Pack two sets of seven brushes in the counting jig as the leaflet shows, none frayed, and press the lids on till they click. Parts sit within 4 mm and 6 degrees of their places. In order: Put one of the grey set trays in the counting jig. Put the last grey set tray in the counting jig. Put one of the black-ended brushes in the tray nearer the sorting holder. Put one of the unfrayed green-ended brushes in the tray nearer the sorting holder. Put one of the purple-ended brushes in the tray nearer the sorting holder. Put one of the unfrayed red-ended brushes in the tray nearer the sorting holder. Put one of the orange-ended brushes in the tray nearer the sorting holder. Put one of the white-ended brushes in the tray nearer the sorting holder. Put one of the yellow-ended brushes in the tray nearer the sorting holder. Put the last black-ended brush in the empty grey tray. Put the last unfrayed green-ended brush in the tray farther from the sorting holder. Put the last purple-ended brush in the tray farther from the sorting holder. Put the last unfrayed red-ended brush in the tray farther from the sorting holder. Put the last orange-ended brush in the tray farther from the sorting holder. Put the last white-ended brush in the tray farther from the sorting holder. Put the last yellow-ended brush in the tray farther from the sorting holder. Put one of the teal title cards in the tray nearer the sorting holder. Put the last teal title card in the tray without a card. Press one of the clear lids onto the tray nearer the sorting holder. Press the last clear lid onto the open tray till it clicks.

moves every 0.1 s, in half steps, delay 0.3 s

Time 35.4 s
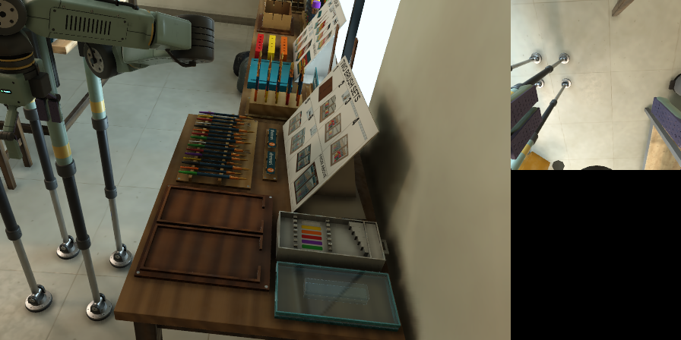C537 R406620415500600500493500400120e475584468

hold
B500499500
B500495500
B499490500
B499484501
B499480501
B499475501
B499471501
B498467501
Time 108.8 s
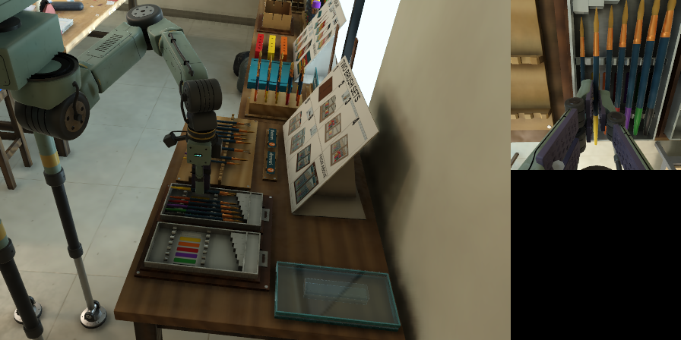C537 R483667444500600498496498400005e438600524

hold
R500504500500500500510
R500502500500500500505
hold
R500500500
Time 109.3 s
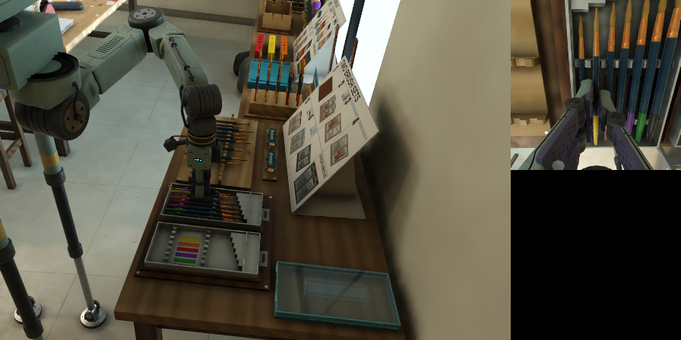C537 R483670444500600498496498400005e438602524

hold
hold
R500482500
R501464502
R501460513
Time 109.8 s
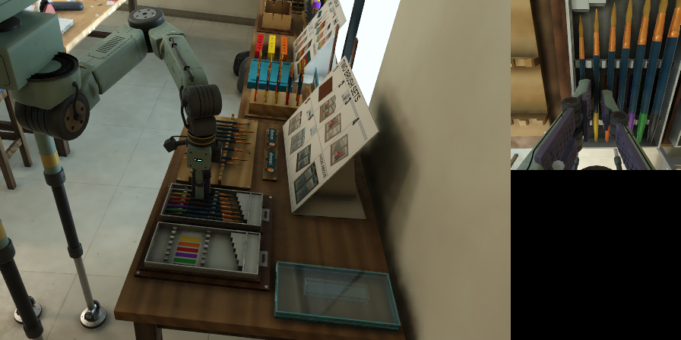C537 R483670444500600498496498400011e438602524

R502470527
R502484555e449502518
R504494582e428508524
R505500601e416518527
R505500610e414522523
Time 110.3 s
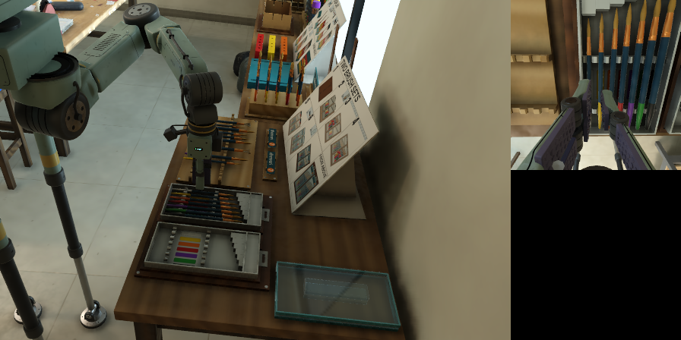C537 R483663447500600498496498400011e435599525

R505500612503500501500e423518517
R506500614e431512510
R505502612e438512507
R504502614504500499500e443510503
R505500612e453508501
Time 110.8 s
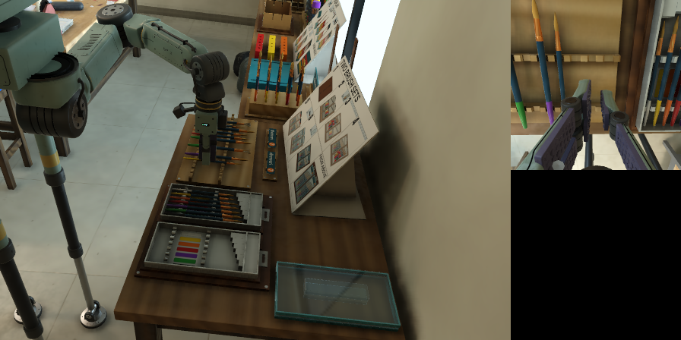C537 R484662472500600497496497400011e414604531

R506500614e460508501
R505500612
R505500610
R504504593503500501500
R506508575e494504500
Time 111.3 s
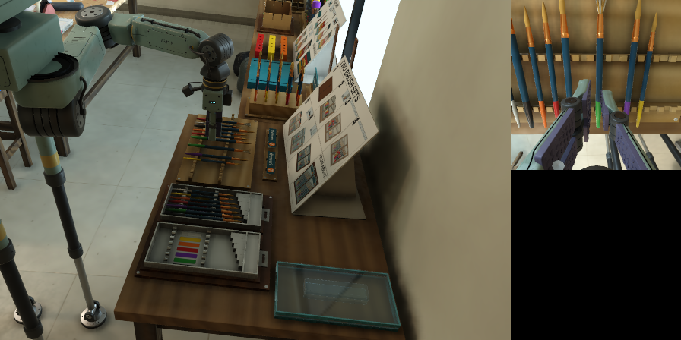C537 R486662501500600499496499400011e401607532

R505514545
R501516519
R501514504
R501508502502500499500
hold
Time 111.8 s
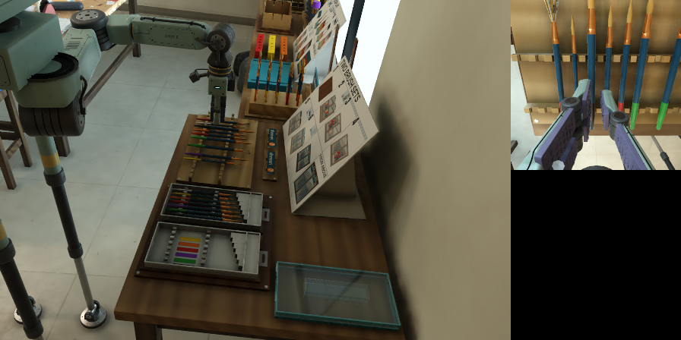C537 R487664523499600499496499400011e397609532

hold
hold
R502510499
R504520500
R504522500
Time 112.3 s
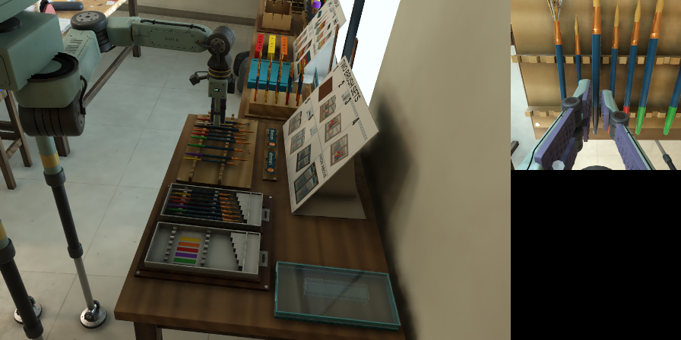C537 R487666524500600500496500400011e397611532

R501516502
R500508500
R500504500
hold
R500502500500500500489
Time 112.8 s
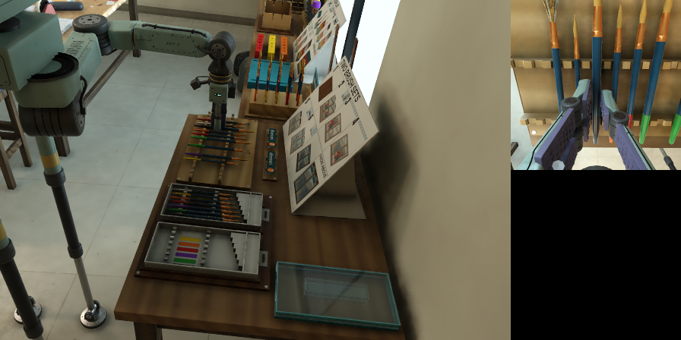C537 R487670524500600500496500400011e398613533

R500500500
hold
hold
hold
hold
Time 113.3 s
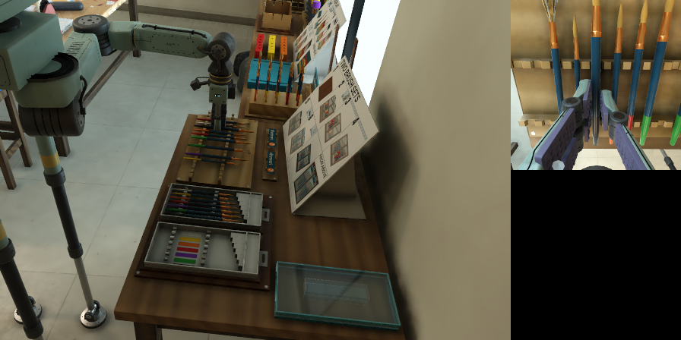C537 R487670524500600500496500400010e398613533

hold
hold
R499488498
R499470498
R499460486e501476497
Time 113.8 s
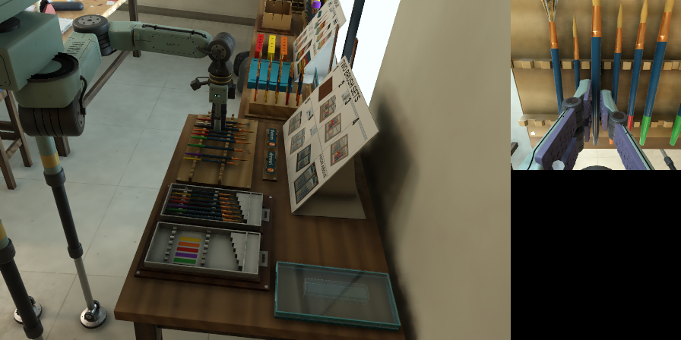C537 R487670524500600500496500400009e398613533

R497466465496500500500e501478497
R497480437491500499500e504490499
R496492409487500501500e507504502
R496500392484500502500e516510502
R495500388484500502500e522510502
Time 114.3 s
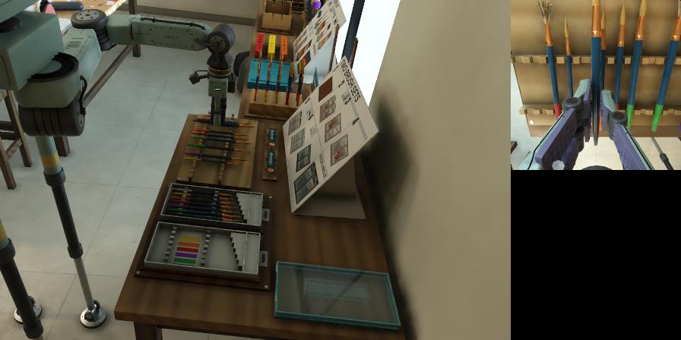C537 R487663519500600498496498400009e398609532

R494500386483500500500e522512502
R493500384483500500500e527512502
R495502384483500500500e533514502
R495502384483500500500e539514500
R495502384483500500500e542512498
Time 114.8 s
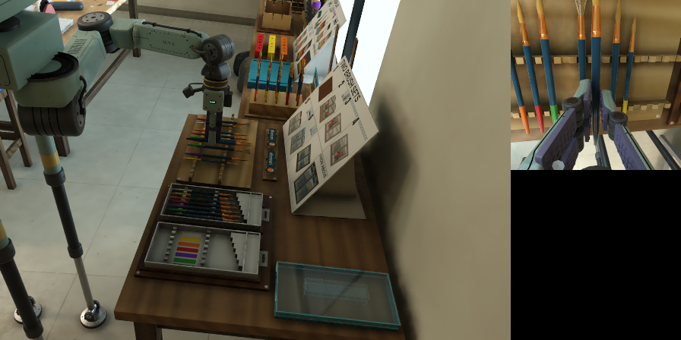C537 R486663491500599486496486401009e401611532

R495500388483500500500e546514497
R494500386483500500500e552514497
R494500386483500500500e557514493
R495500384483500500500e563514490
R495500384483500500500e570516486
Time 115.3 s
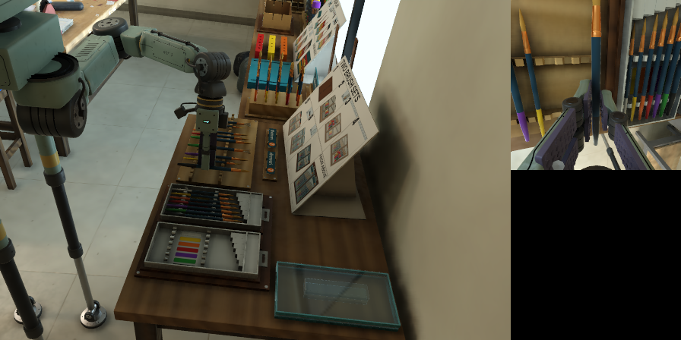C537 R484663461499596472496472404009e412613532

R496500386483500500500e571510483
R494500386483500500500e570508481
R493500384483500500500e578514474
R495500384483500500500e579512471
R497500387483500500500e582510462
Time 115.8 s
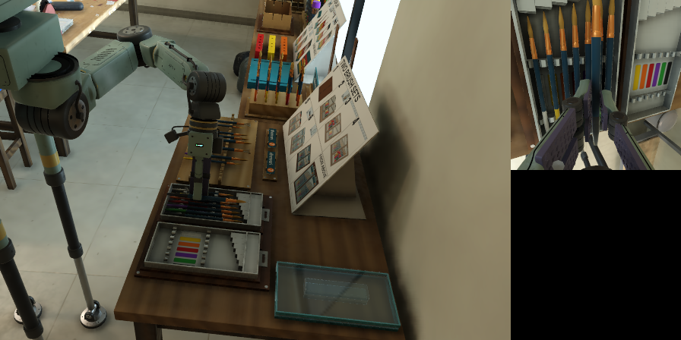C537 R483663432498591460496460409009e428616529

R497500387483500500500e581510460
R497502398485500500500e572512459
R498508417487500499500e558512462
R499516442491500499500e540512471
R500518472
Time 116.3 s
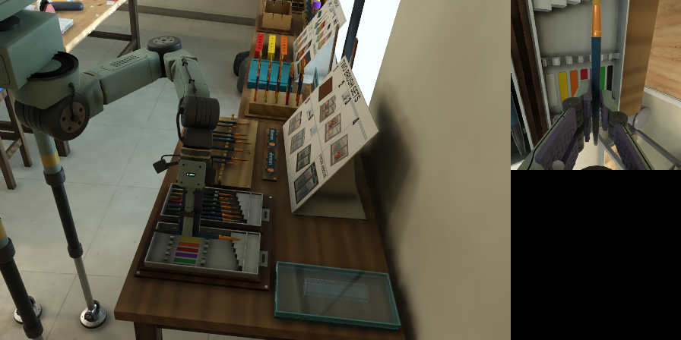C537 R481663402497585447496447415009e450618520

R501518491497500499500
R501510497
R502506499
hold
hold
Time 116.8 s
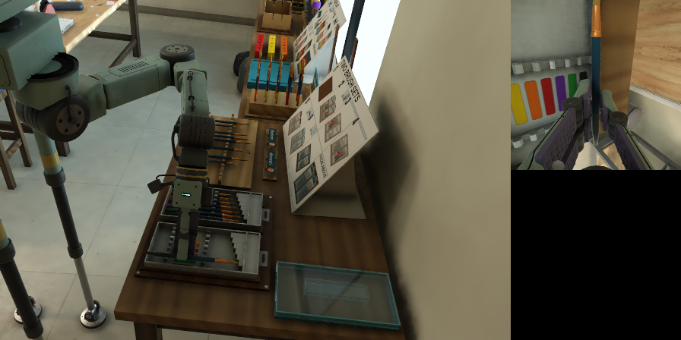C537 R480667392497582443496443418009e459620514

hold
R500508500
R500516500
R500516500
R501510502
R501506502
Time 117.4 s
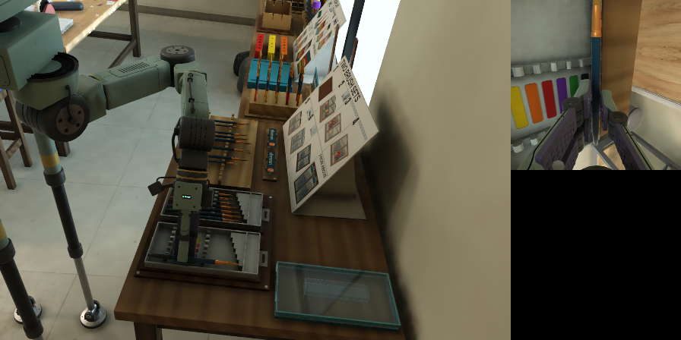C537 R480668392497582443496443418009e459621514

R500504500500500500510
R500502500500500500505
R500500500
hold
hold
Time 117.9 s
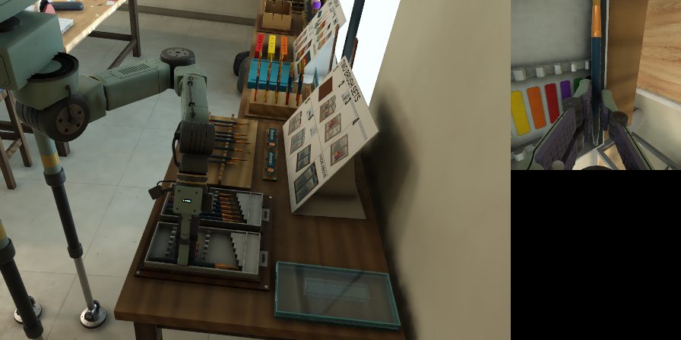C537 R481671392497582443496443418012e459623514

hold
R501484508
R500466517500500500496
R502458521
R501460525504500500500
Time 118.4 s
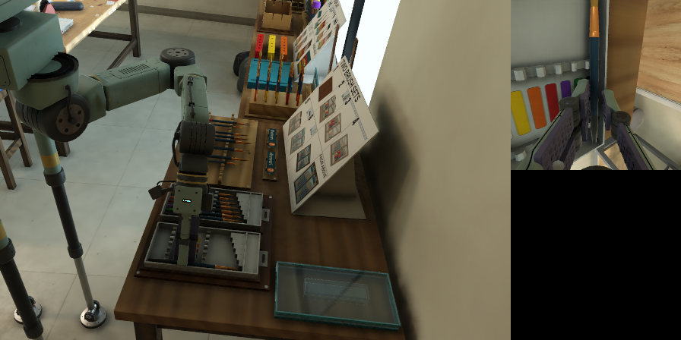C537 R481670392497582443496443418014e459623514

R502476549509500501500e468476523
R503490578513500499500e446480532
R505500601514500499500e426486542
R506502607517500500500e424492541
R505502612518500502500e423486534
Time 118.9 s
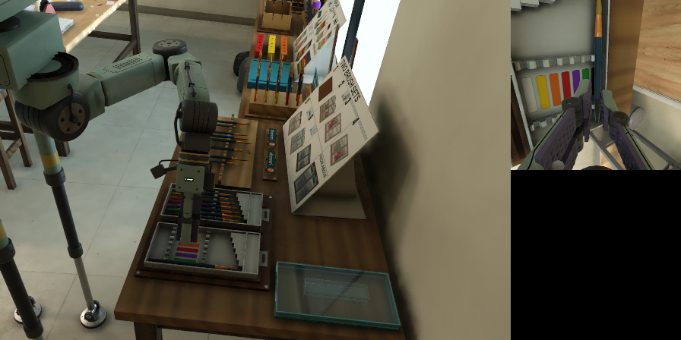C537 R481662401497584446496446416010e454619518

R505502612518500502500e426486529
R506502614519500499500e426486525
R507502616519500499500e430486519
R505502616520500501500e435486515
R507500616520500501500e440482511
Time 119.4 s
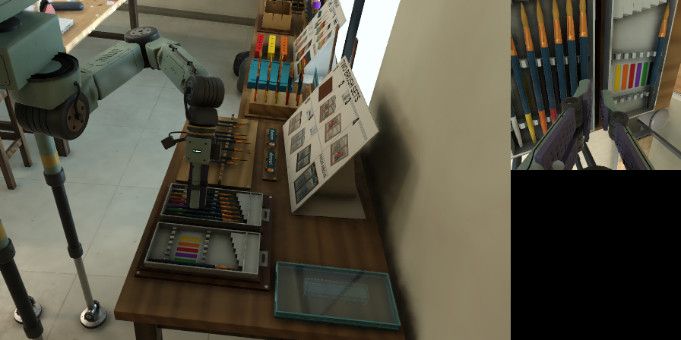C537 R482662429498591458496458409010e434616528

R506502614519500499500e441484508
R507500617519500499500e443486507
R506500614519500499500e448486505
R507502616521500498500e455482500
R506502614522500500500e461484500
